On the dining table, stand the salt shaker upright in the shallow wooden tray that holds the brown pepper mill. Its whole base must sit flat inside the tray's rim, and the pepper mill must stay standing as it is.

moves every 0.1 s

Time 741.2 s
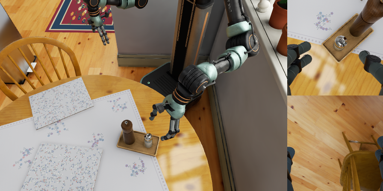C555 R429696499500600500562500421126t500425646i512574647m488574647e488664546 L513670334457587474449500586076t500547646i512454647m488454647e596633402

L512487501
L505494501
hold
hold
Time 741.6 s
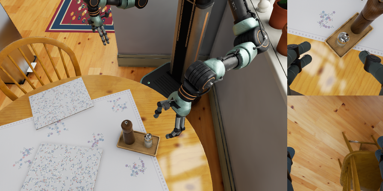C555 R429696499500600500562500421126t500425646i512574647m488574647e488664546 L516667334457587474449500586076t500547646i512454647m488454647e600629400

hold
hold
hold
hold
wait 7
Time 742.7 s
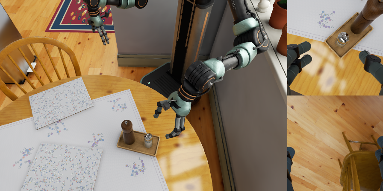C555 R429696499500600500562500421126t500425646i512574647m488574647e488664546 L516667334457587475449500586076t500547646i512454647m488454647e600629400

hold
hold
hold
hold
